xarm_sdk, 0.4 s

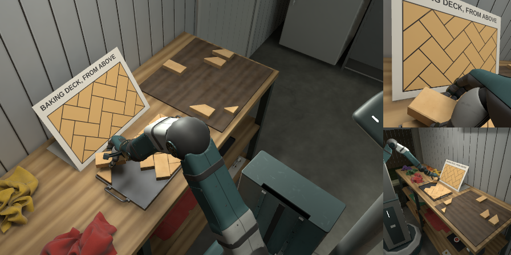R 19 -609 71, 33 -28 -90, -59 -81 4, 47, tips 15 14 124, 21 77 125, 4 77 125. Base. Camera 397 90 1114, -50 -42 -76, -66 75 3
arm.set_servo_cartesian([19.5, -609.5, 70.7, 177.5, -25.9, -34.8])
arm.set_gripper_position(420)
arm.move_thumb(15.4, 14.4, 124.3)
arm.move_index(20.7, 76.8, 125.0)
arm.move_middle(4.2, 76.9, 125.1)
base.move(0.0, 0.0, 0.0)

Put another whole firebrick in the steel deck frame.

arm.set_servo_cartesian([20.6, -608.8, 71.6, 177.5, -26.0, -34.7])
arm.set_gripper_position(288)
arm.move_thumb(17.7, 39.5, 119.3)
arm.move_index(20.3, 60.7, 122.0)
arm.move_middle(4.4, 68.0, 123.0)
base.move(0.0, 0.0, -2.9)
